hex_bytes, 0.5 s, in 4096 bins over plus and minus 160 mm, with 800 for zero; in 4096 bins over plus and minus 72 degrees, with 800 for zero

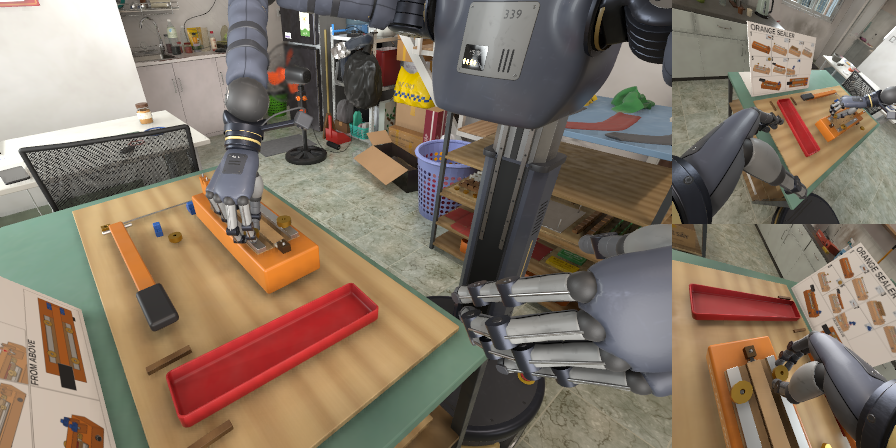R -158 344 521, 0 100 1, -18 1 -98, 18, tips 15 30 124, 24 63 125, 6 64 125, -10 41 57, -22 41 52. L 147 186 213, -19 57 80, 92 -18 34, 96, tips 15 12 123, 21 -106 124, 4 -106 125, -13 -107 122, -28 -104 102. Base. Camera 441, -2 54 84, 100 3 0

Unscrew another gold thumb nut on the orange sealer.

7F98158007F67F8572F5D8008008008008008008008008008058167F7800800800800800800800800800000800800800800800800800800800800800800800800800800800800
